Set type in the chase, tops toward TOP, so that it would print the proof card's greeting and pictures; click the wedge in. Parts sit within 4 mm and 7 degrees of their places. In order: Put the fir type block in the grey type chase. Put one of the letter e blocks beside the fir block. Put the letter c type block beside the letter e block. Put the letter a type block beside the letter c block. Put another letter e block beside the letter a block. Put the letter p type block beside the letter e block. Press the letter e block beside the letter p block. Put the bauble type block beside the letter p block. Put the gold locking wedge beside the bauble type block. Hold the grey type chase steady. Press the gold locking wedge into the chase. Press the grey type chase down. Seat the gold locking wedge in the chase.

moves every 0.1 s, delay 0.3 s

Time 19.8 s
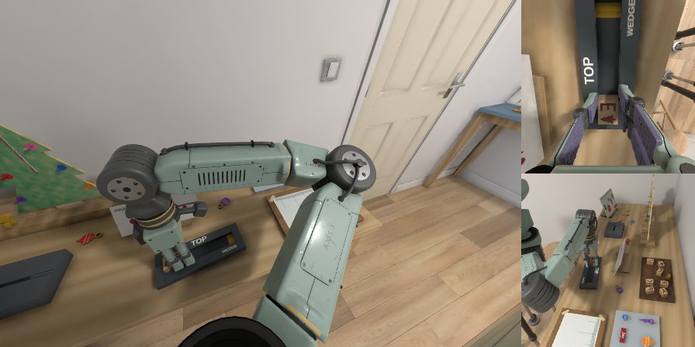C539 R457601299500600500544500410031e545555316

R500502500500500500507
hold
hold
hold
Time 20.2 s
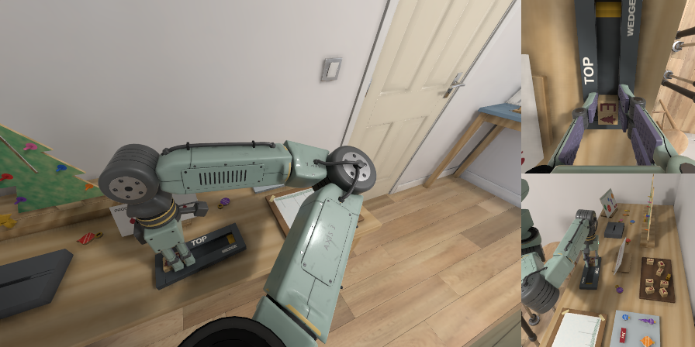C540 R457601299500600500544500410036e545555316

hold
R500490499
R500477500e498487496
R499460501e496479494
R499447503502500501500e495476493
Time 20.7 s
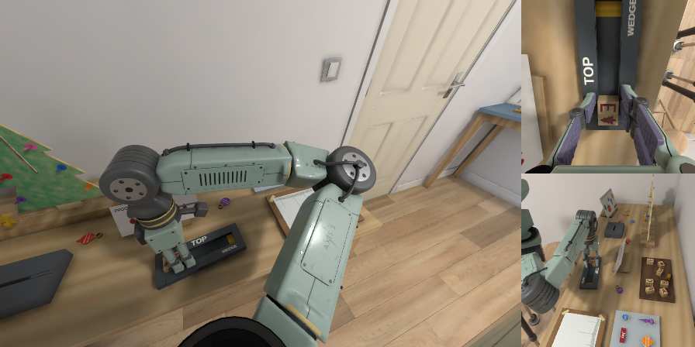C540 R458601299500600500544500410038e545555316

R498442512506500504500e498478491
R498449524512500507500e504485490
R497467542520501511500e512499491
R495485557525501513500e519512493
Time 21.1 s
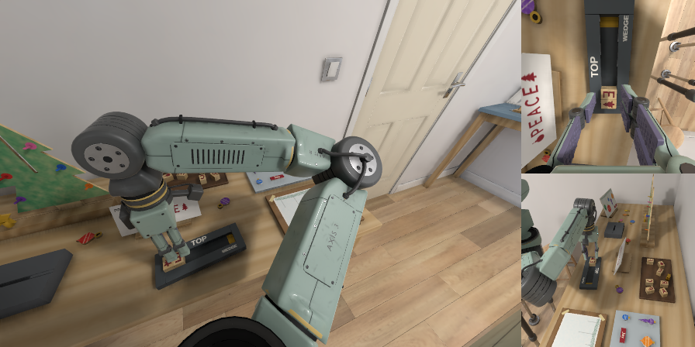C540 R457583300499600502544503410038e544545312

R495496564522501511500e516518497
R495499566517502506500e509515501
R495501567512502503500e501511504
R496505567506502500500e494509508
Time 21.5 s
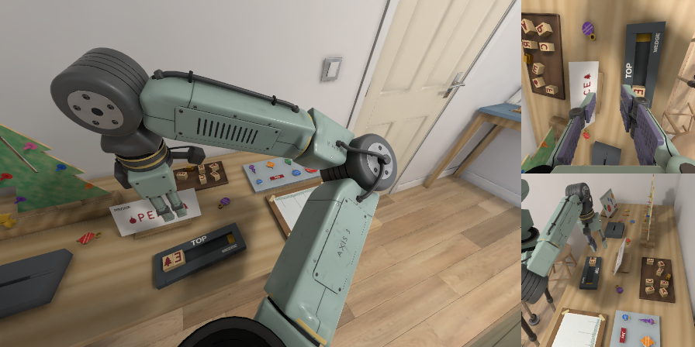C540 R456570319484594530540534415038e549548310

R496514566497502496500e484508515
R497525563488502493500e473509521
R497536560479502490500e462511526
R497545554474501489500e453506526
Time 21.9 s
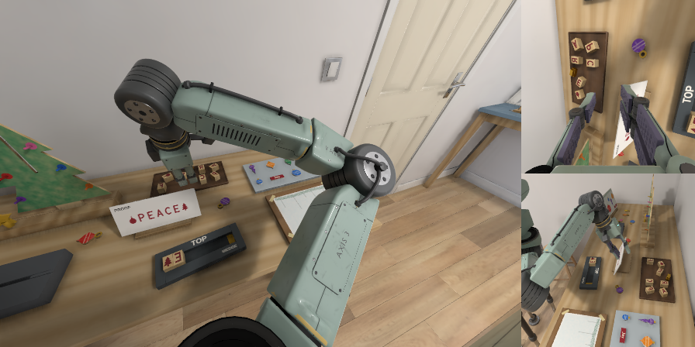C539 R454572347483589541537545419038e546552314

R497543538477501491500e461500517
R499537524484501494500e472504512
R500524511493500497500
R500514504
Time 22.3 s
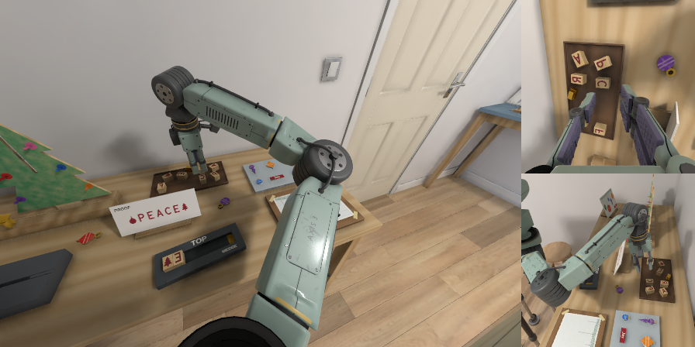C540 R453587370496599510540511409038e529554323

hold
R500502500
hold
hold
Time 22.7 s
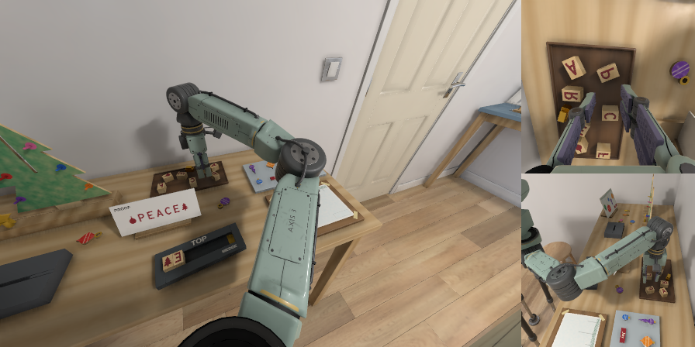C540 R453596374500600500540500408038e526557325

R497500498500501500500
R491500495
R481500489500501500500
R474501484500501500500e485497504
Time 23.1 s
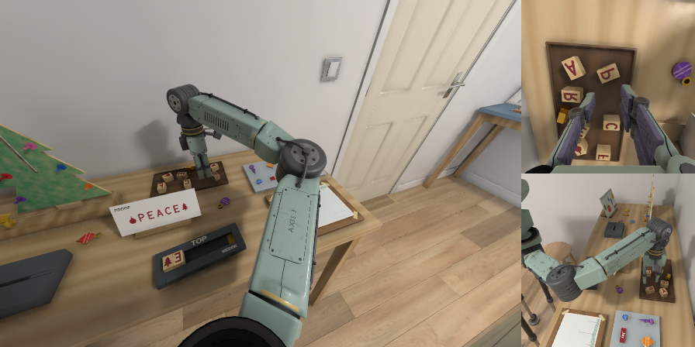C540 R453596374500600500539500408038e526557325

R476501485500502500500e486496503
R482500489e489496502
R491500495e495499501
hold
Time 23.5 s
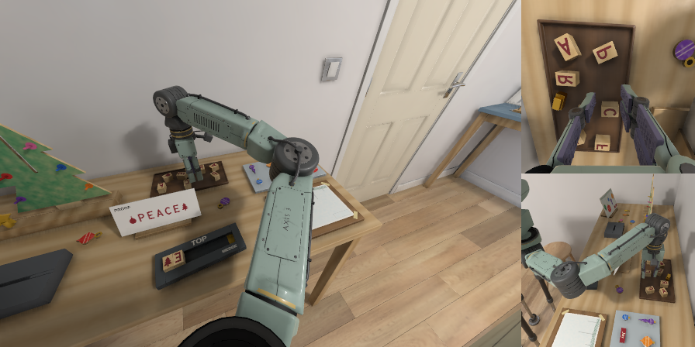C540 R443596369500600501537500407038e521556327

R500500500
hold
R500500500
hold
R500501500
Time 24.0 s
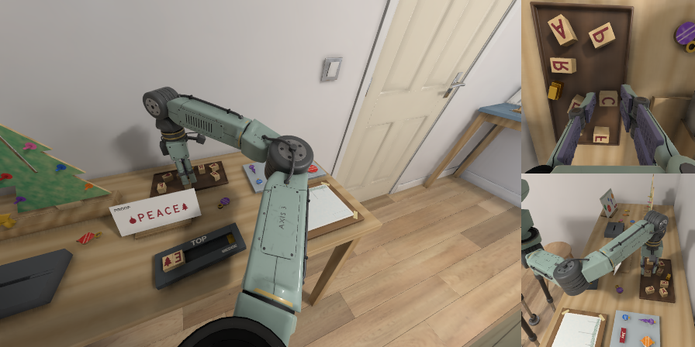C540 R441596367500600500537500407038e519555327

R500506500
R500511500
R500513500
R500511499500500500490
R500506499
R500504500
